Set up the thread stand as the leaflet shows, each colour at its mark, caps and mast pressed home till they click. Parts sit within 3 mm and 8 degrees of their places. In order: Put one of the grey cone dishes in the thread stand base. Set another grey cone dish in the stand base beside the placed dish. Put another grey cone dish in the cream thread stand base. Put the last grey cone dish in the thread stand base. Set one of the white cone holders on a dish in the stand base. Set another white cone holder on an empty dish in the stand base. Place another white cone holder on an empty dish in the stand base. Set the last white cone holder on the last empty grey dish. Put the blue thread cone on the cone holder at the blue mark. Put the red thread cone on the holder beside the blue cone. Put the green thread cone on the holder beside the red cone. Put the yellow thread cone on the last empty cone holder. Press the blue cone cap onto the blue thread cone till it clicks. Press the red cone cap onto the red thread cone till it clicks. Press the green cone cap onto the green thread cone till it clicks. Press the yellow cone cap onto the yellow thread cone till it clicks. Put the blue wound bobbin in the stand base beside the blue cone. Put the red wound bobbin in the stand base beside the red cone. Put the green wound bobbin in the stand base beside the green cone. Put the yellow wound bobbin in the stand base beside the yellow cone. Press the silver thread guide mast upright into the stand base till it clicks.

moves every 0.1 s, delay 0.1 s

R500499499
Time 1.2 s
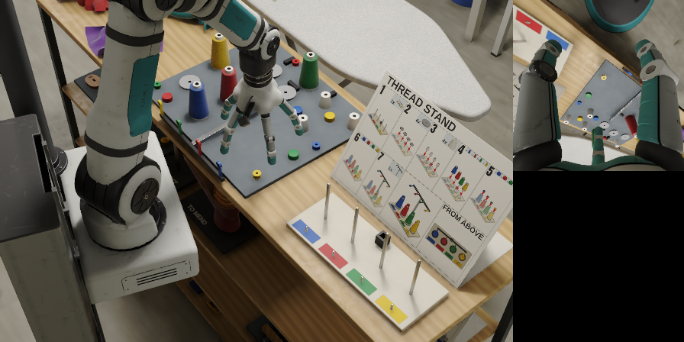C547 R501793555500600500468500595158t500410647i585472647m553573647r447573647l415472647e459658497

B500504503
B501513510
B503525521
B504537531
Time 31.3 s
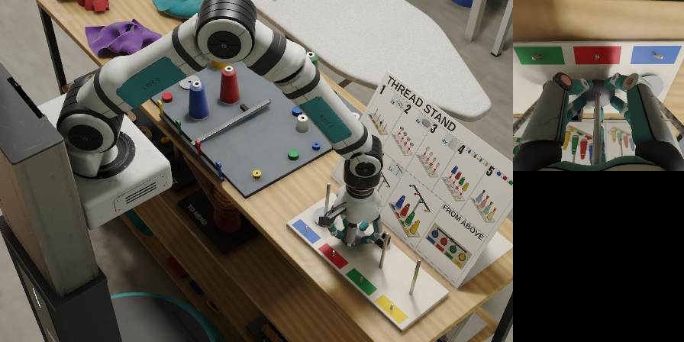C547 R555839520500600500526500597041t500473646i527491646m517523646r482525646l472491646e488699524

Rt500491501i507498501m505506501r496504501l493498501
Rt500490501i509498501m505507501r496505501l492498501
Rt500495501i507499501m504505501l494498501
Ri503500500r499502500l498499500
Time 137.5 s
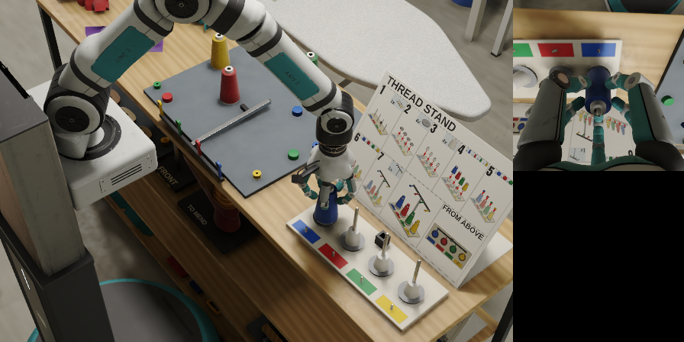C547 R541825537500600500525500597050t500466646i530490646m518526647r481527646l469490646e469689539

hold
Rr500499500
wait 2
R498491500t500498501i502500501m501501500r499501500l498500500
R497482502
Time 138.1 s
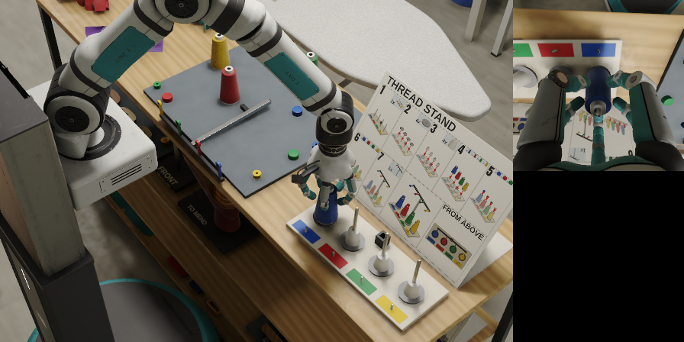C547 R541824537500600500525500597051t500466646i532490646m519527647r480527647l468490647e468689539

R493471510t500499500i502500500m501501500
R488465520
R482467532
R476475541
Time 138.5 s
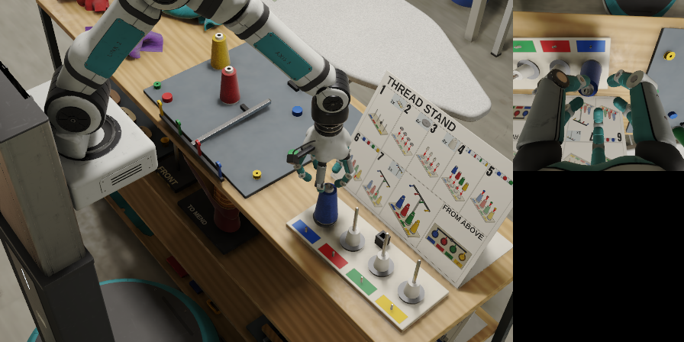C547 R537812543500600500525500597053t500465647i533490647m520528647r479528647l467489647e462683541

R474482546
R473486547
R473490547
R473493547
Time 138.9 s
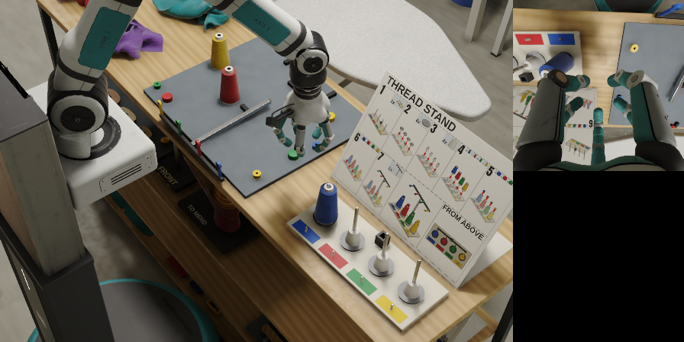C547 R526805563500600500525500597053t500465646i533490646m520528647r479528647l467489647e451677548

R473496547
R472497548
R473498548
R473499547
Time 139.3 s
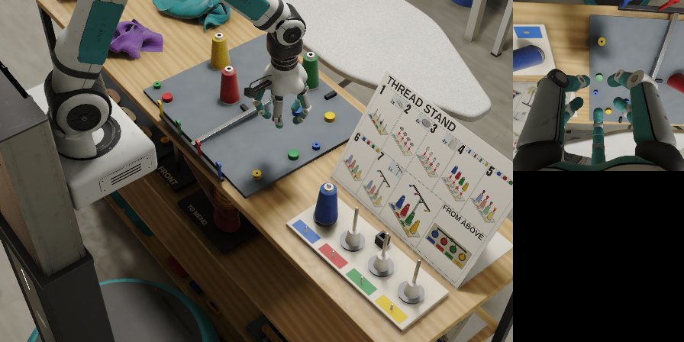C547 R515803584500600500525500597053t500465646i533490646m520528647r479528647l467489647e443675554

R473500547
R473500547
R473501547
R473502547
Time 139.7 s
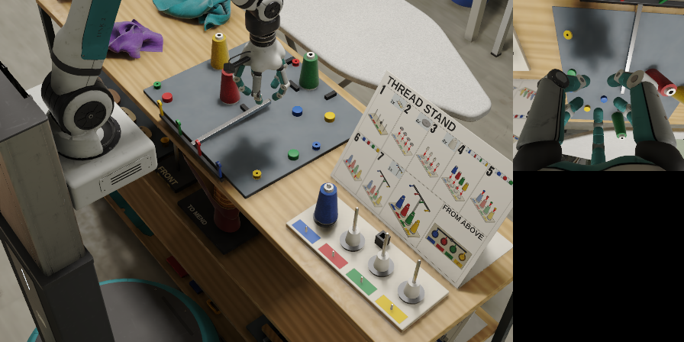C547 R503804604500600500525500597053t500465646i533490646m520528647r479528647l467489647e440674560

R473503547
R473505547
R474507547
R474510545
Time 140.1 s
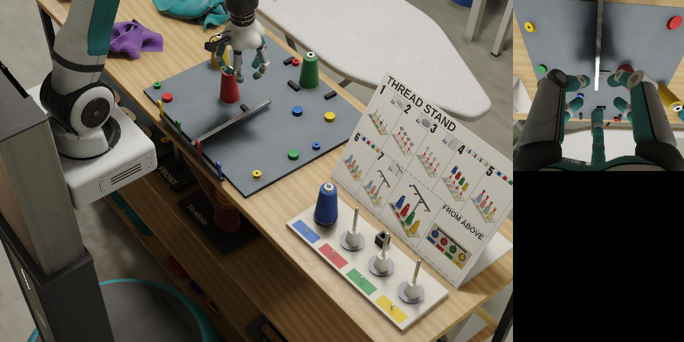C547 R491806625500600500525500597053t500465646i533490646m520528647r479528647l467489647e438676568

R478514538
R482517530
R489516517
R495512507
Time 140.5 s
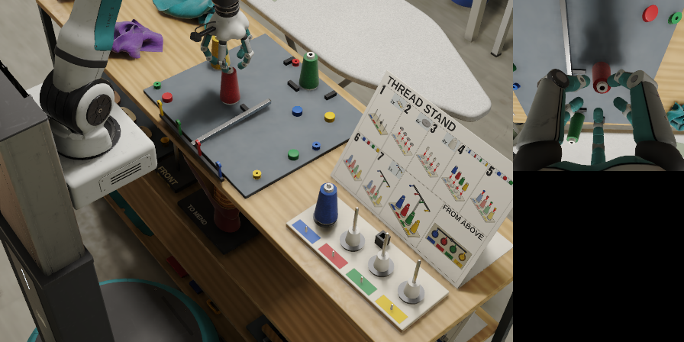C547 R482813641500600500525500597053t500465646i534490646m520528647r479528647l467489647e439681580

R499506501
hold
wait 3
R500499498
R501499497
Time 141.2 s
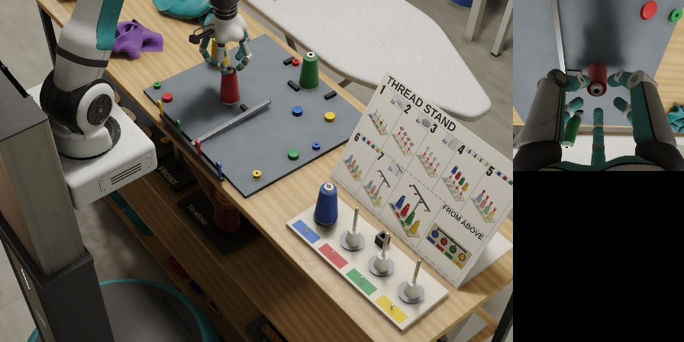C547 R482815642500600500525500597053t500465646i534490646m520528647r479528647l467489647e439682581

hold
hold
hold
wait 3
R500506498
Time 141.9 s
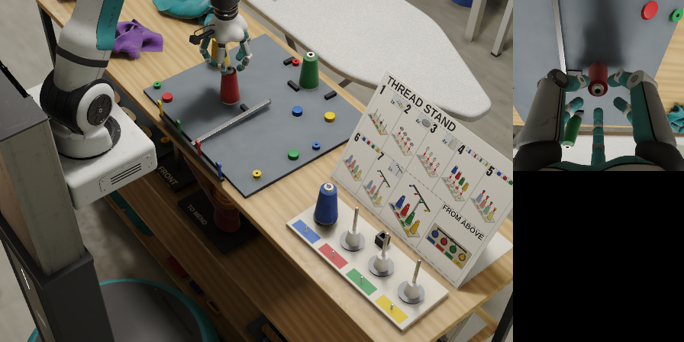C547 R482815642500600500525500597053t500465646i534490646m520528647r479528647l467489647e439682581

R501515498
R501521499
R500523499
R499519498
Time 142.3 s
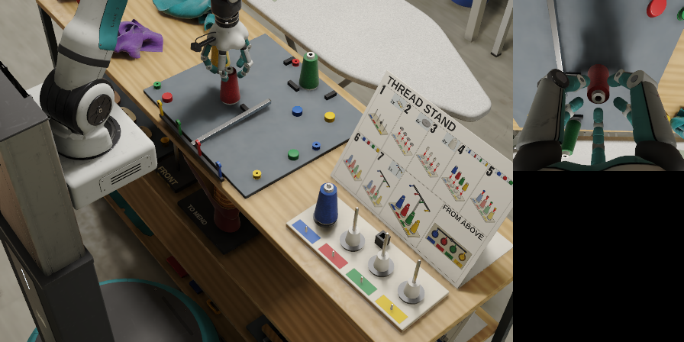C547 R483823642500600500525500597053t500465646i534490646m520528647r479528647l467489647e442686585

R499512498
R500505499
R500501499
hold
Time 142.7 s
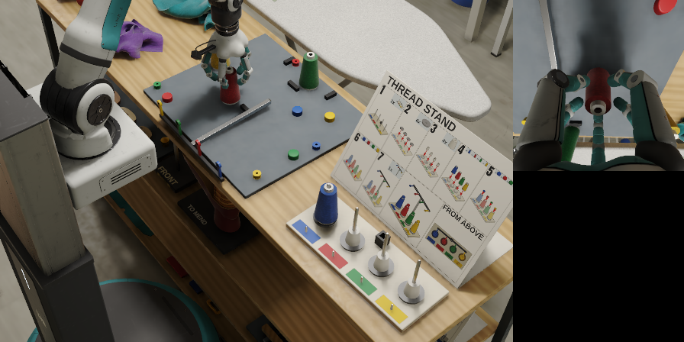C547 R482827642500600500525500597053t500465646i534490646m520528647r479528647l467489647e443687587

Rt500501500i499500500m499498500r502498500l503501500
Rt500505500i495501500m497495500r504495500l506502500
Rt500508500i492502500m495493500r506493500l509503500
Rt500510500i490503500m494491500r506491500l510503500
Rt500510500i490503500m497495500r504495500l506502500
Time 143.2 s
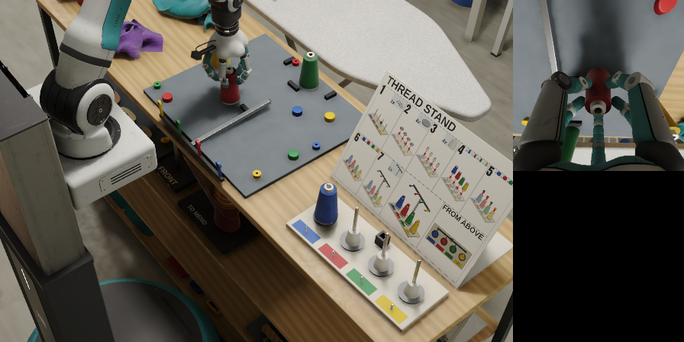C547 R482827642500600500525500597039t500472647i527491647m516522647r484522647l474492647e443687587

Rt500499500i495502500m497495500r500499499l502500499
Rt500503498i496501498m497495497r504494497l506502497
Rt500508496i490503495m492489494r509487493l513504494
Rt500512495i488504493m492488493r510486493l516505493
Rm492489494
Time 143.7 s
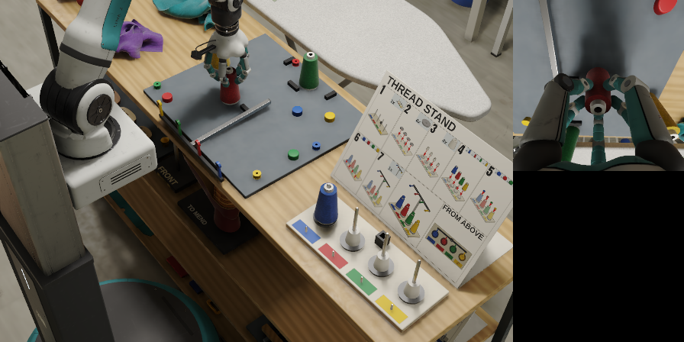C547 R482827642500600500525500597036t500473647i524492647m515520647r485521647l476492647e443687587

Ri488505494m492489493
Ri488505494m491489493r508486493
Rm491488493l516505493
Rt500511495i487505493r508485492l516505492
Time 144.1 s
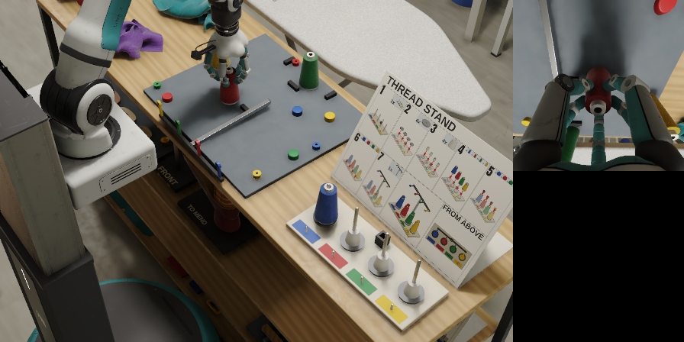C547 R482827642500600500525500597035t500474647i524492646m514520647r485521647l476492647e443687587

Rr509485492
R500498498t500512494i486505493l517505491
R500491498m491487492r509484491
R502483496l518505491
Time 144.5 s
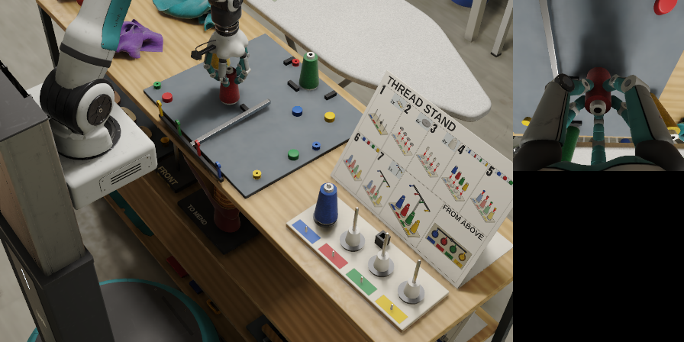C547 R482826641500600500525500597035t500474646i524492646m514520647r485521647l476492647e443687586

R508476486i486506493m490486492r509483491
R514474473t500513494i485506492m490486491r510482490l519506490
R520474463t500514494i484506492m489485491l520506490
R524478458
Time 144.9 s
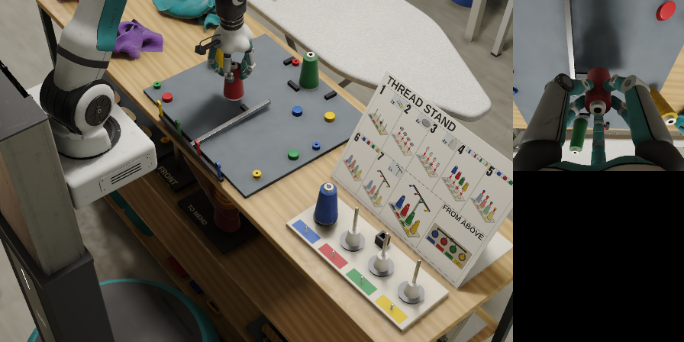C547 R487817634500600500525500597035t500474646i524492646m514520646r485521647l476492647e441682580

R526481456
R526483455
R526484454
R527485454
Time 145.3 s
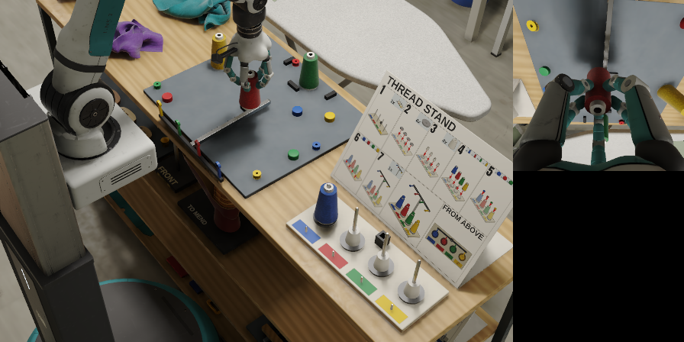C547 R499808613500600501525499597035t500474647i524492646m514520646r485521647l476492647e441676566

R527485454
R526486453
R526487453
R527487454
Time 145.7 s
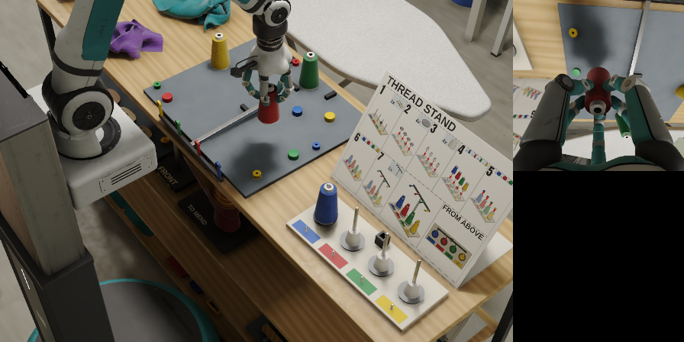C547 R511803594500600501525499597035t500474647i524492646m514520646r485521647l476492647e442675557

R527488454
R527488454
R526488454
R526487454
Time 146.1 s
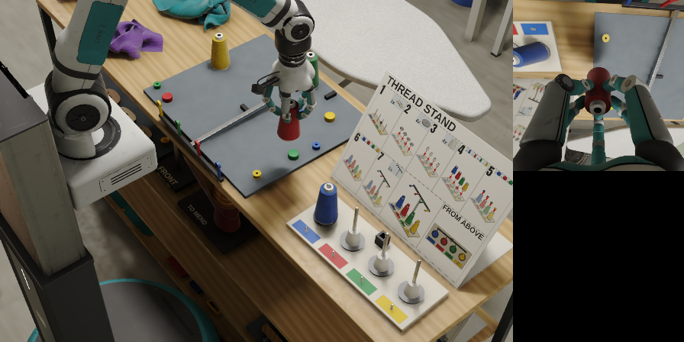C547 R521799577500600501525499597035t500474647i524492646m514520646r485521647l476492647e444674553

R526488453
R527488453m490485491r509481490l520507489
R527489454
R526489454
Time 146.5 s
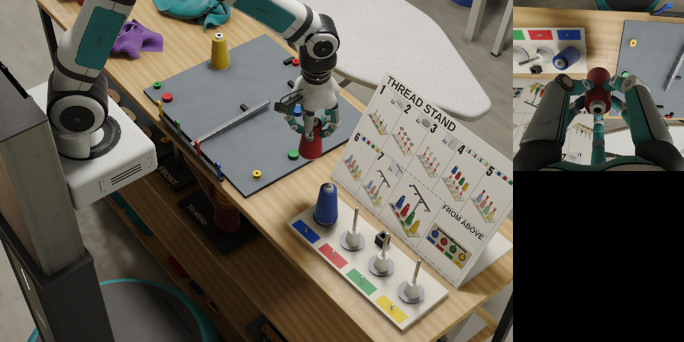C547 R535793555500600501525499597035t500474647i524492646m514520646r485521647l476492647e449676545

R526490454
R526491454
R526493453
R526495454
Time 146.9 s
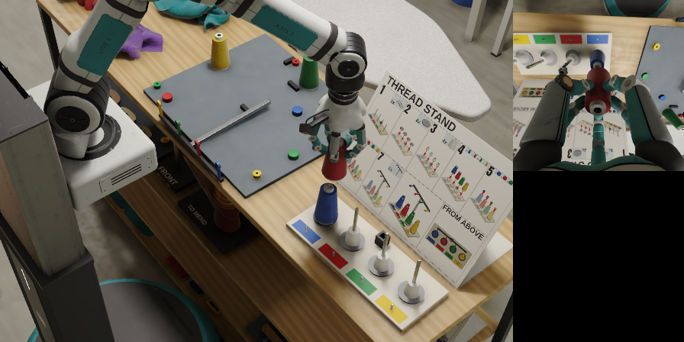C547 R545790537500600501525499597035t500474647i524492646m514520646r485521647l476492647e454679541

R523498459
R518502467
R511506479
R505507489
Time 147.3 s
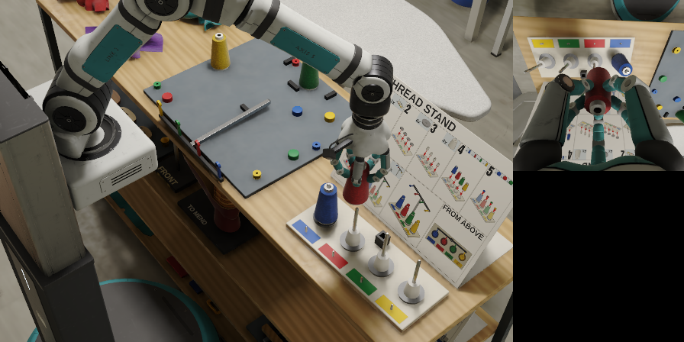C547 R555791521500600501525499597035t500474647i524492646m514520646r485521647l476492647e462684534

R501504497
hold
hold
hold
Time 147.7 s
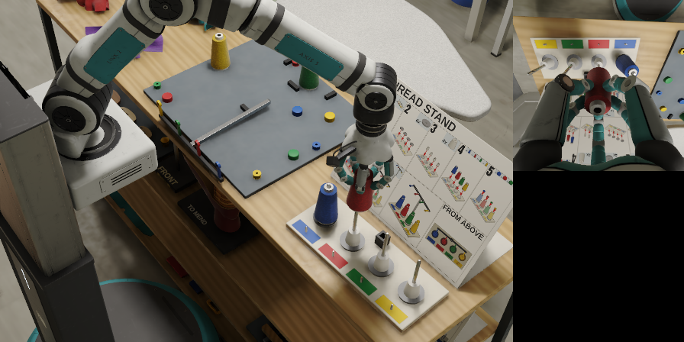C547 R556792520500600500525500597035t500474647i524492646m514520646r485521647l476492647e464686533

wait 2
R498499501t499514493m491485491r509481490
hold
R498498501
R498498500
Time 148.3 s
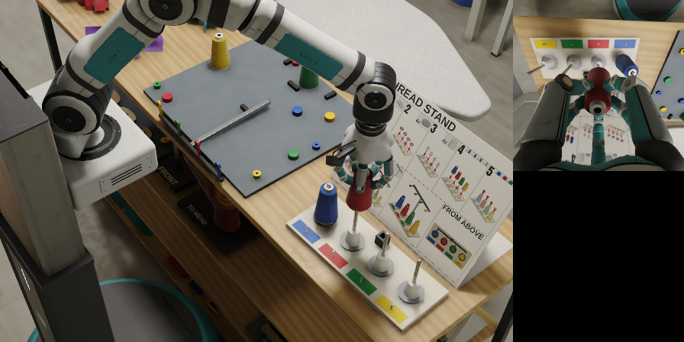C547 R555792520500600500525500597035t500474647i524492646m514520646r485521647l476492647e464686533

hold
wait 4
R498503499
R498507498
R498510499
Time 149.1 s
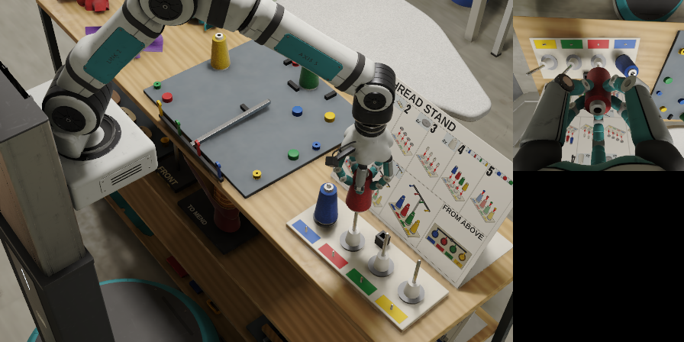C547 R555794520500600500525500597035t500474647i524492646m514520646r485521647l476492647e464686533

R499513500
R499523500
R498533500
R498539500
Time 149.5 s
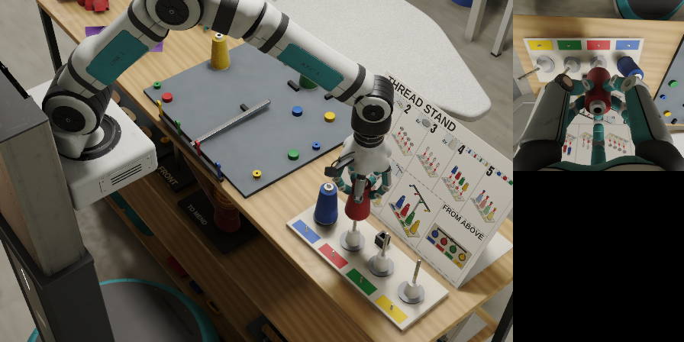C547 R555802520500600500525500597035t500474647i524492646m514520646r485521647l476492647e467688533

R499538500
R499538500
R498536500
R498525500t499514493m492485492r508481490
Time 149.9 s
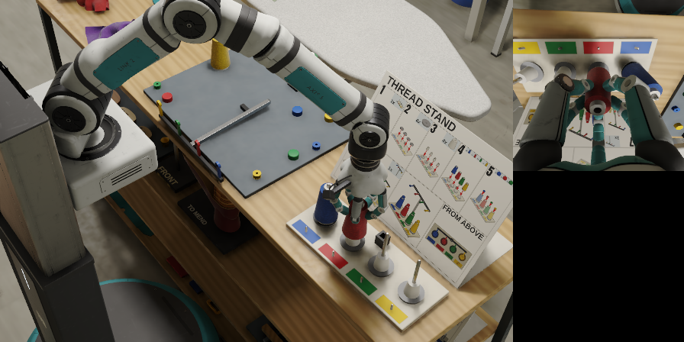C547 R555821520500600500525500597035t500474647i524492646m514520646r485521647l476492647e475696532

R499511500
R499502500
hold
hold
Rt500507497i492503496m496492496r504490496l511504495
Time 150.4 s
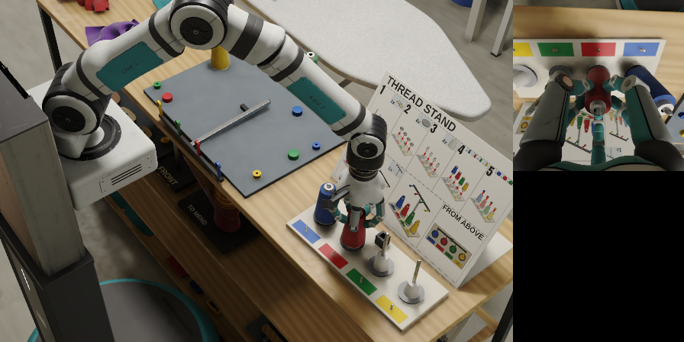C547 R555824520500600500525500597037t500473647i525491647m515521647r484522648l475492648e477698531

Rt500500501i499500500m500499500r500499500l501500500
Rt500499500i501500500m500501500r500501500l499500500
R499500499m500501500r499500500
Rt500500499i501500499m500500499r499500499l500500499
Rt500499500m501500500r499500500l499500500
Rt500495500i505499500m503504500r497504500l495498500
Rt500493499i506498500m505506499r496505499l492497499
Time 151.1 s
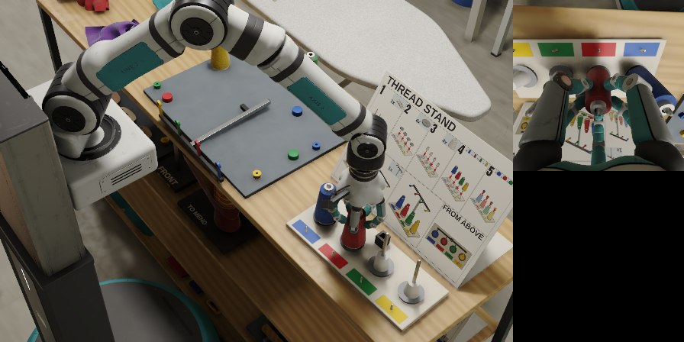C547 R555825520500600500525500597040t500472647i526491646m516522647r484523647l474492647e477698531

Rt500495499m504505499l495498499
Rt500499500m502503500r498502500
hold
Rr500499500
hold
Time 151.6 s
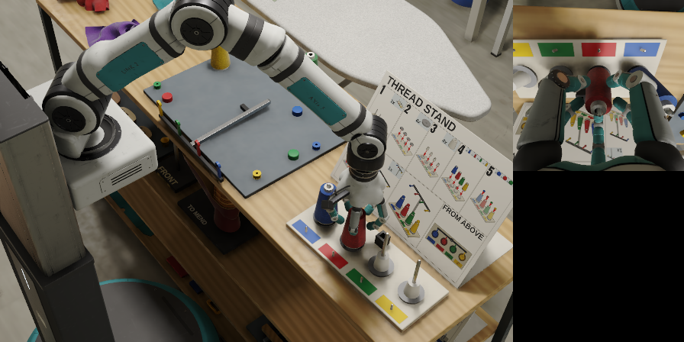C547 R555825520500600500525500597051t500467647i532489646m520527646r480527647l468490646e477698531

Rm500499500
hold
R499495501t500498500i501500500m501501500r499501500l499499500
R499487501
R498476506
R496466514r500501500l499500500
R495464527
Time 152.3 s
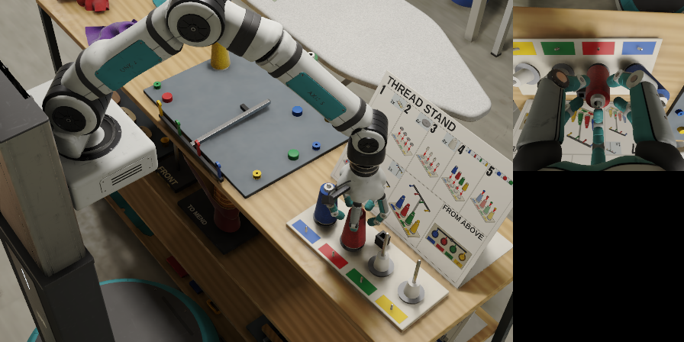C547 R555818521500600500525500597053t500465647i533489646m521528646r479528647l467489646e473693533

R494468539
R493476547
R492483550
R492487551
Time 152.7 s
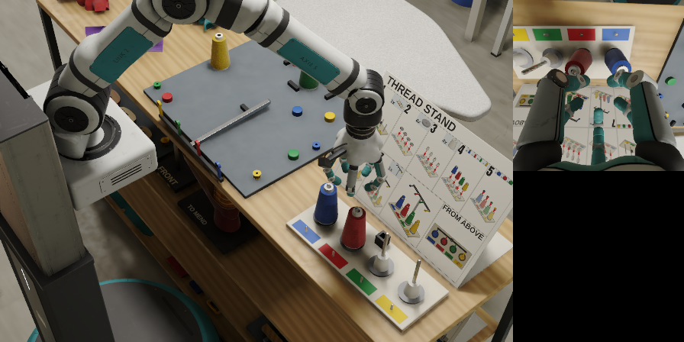C547 R553806538500600500525500597054t500465647i533489646m521528646r480528647l467489646e467687541

R491491552
R491493552
R492495553
R492496553
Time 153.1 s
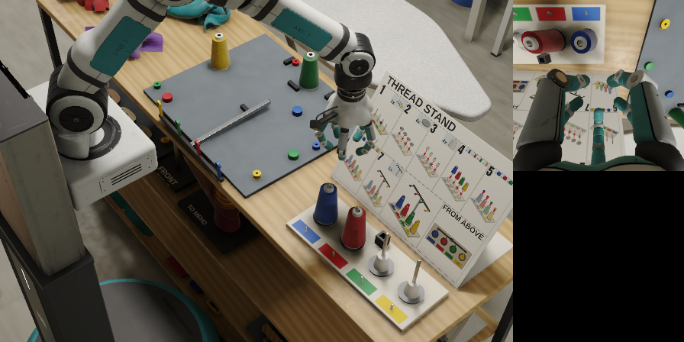C547 R550803558500600500525500597054t500465647i533489646m521528646r480528647l467489646e464685548

R492498553
R492499552
R492500552
R492500552
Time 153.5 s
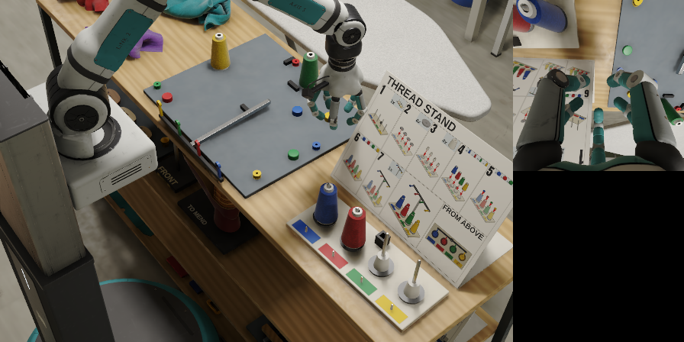C547 R547802581500600500525500597054t500465647i533489646m521528646r480528647l467489646e463686557

R492500553
R492500552
R492501552
R493502552
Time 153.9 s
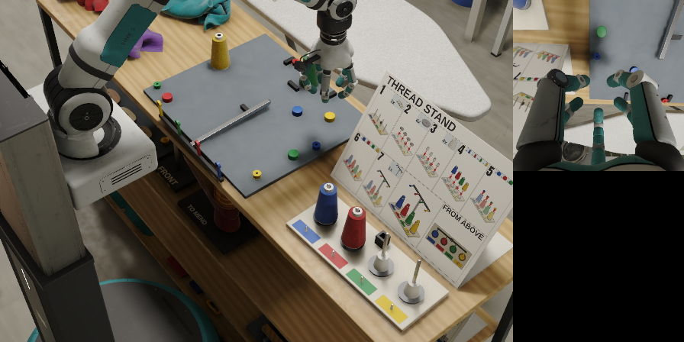C547 R543803607500600500525500597054t500465647i533489646m521528646r480528647l467489646e463690569

R492503552
R492504552
R492505552
R493507551
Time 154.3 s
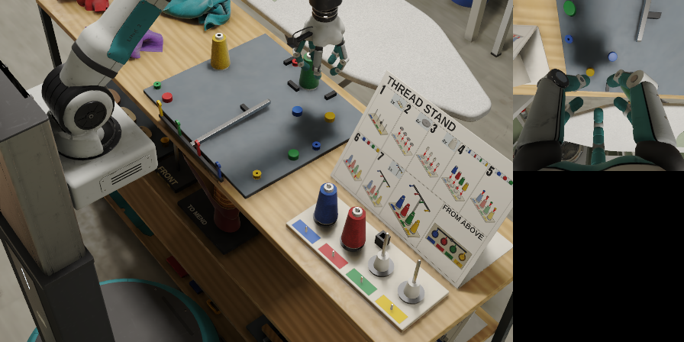C547 R540804627500600500525500597054t500465647i533489646m521528646r480528647l467489646e464695577

R493509550
R493513545
R494516537
R496517525
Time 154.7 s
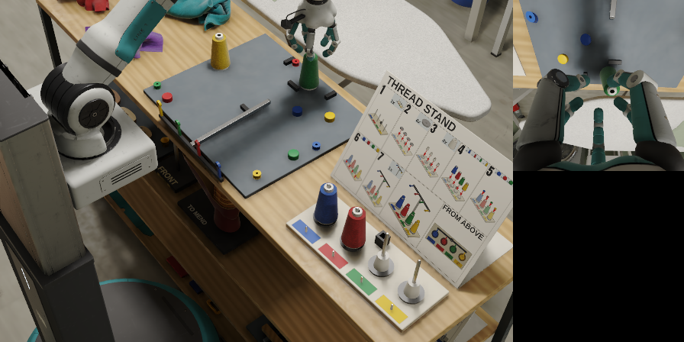C547 R537808649500600500525500597054t500465647i533489646m521528646r480528647l467489646e466704588

R498514513
R500508504
hold
R499500498
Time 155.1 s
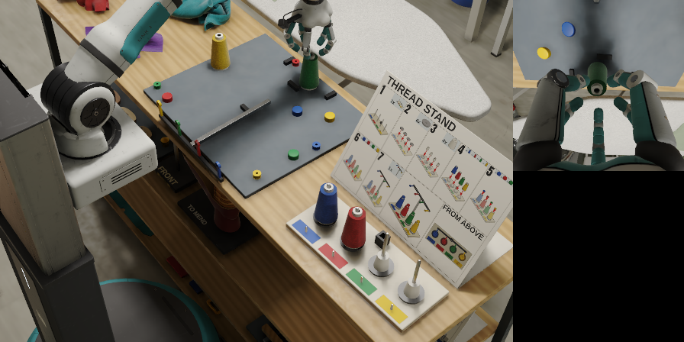C547 R536815656500600500525500597054t500465647i533489646m521528646r480528647l467489646e467711593

R499499498
hold
hold
R500499498
R501499497
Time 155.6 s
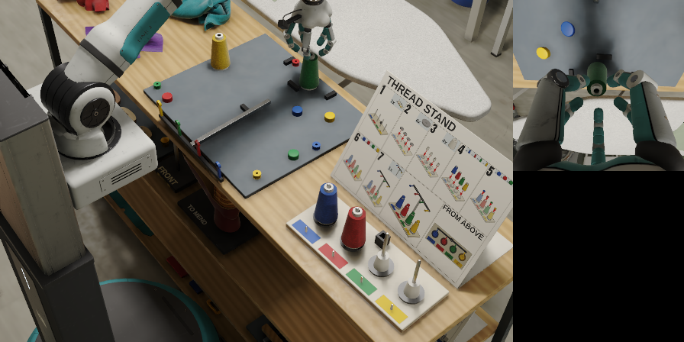C547 R536815656500600500525500597054t500465647i533489646m521528646r480528647l467489646e467710593

hold
hold
hold
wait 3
R500507498
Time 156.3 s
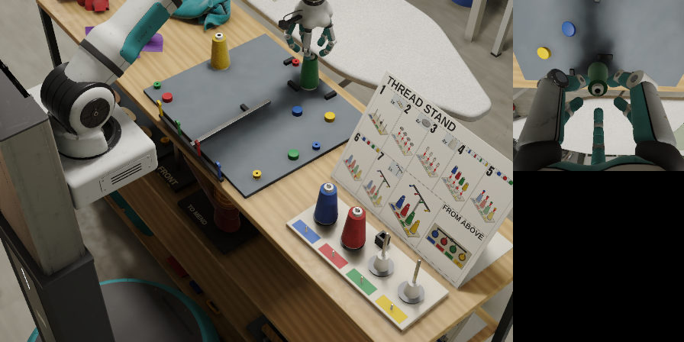C547 R536815656500600500525500597054t500465647i533489646m521528646r480528647l467489646e467710593

R501515498
R501522498
R500523499
R499519499
